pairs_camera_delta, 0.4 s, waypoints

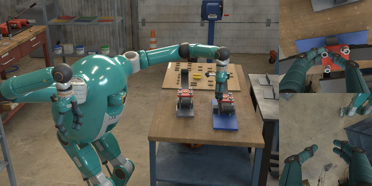R -268 142 1294, 3 91 41, 54 -37 76, 40, tips 0 -29 145, 12 28 146, -12 28 146. L 427 16 1771, 4 91 41, 36 -40 84, 11, tips 0 15 146, 12 -10 148, -12 -16 146. Base. Camera 886, -4 -91 -41

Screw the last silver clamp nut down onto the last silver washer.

R: grip=+1 thumb thumb_x=+0 thumb_y=+0 thumb_z=+0 index index_x=+0 index_y=+0 index_z=+0 middle middle_x=+0 middle_y=+0 middle_z=+0 | L: position x=+1 y=+1 z=-1 rotation rx=+1.3 ry=+31.1 rz=+14.1 grip=-11 thumb thumb_x=+0 thumb_y=-13 thumb_z=-5 index index_x=+0 index_y=+9 index_z=-4 middle middle_x=+0 middle_y=+9 middle_z=-3 | base forward=+0 left=+0 turn_left=+0.0
